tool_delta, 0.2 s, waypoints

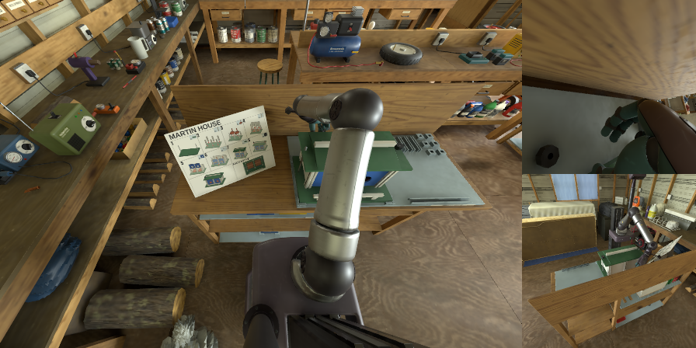R 288 619 645, 27 92 -28, 68 2 74, 35, tips 15 22 124, 24 72 125, 6 72 125, -10 40 66, -21 39 59. Base. Head 0 56. Camera 728, 0 83 56, 100 0 0

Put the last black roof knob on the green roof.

R542476533511491513499t500500500i500500500m500500500r500500499l500500500 B500500500
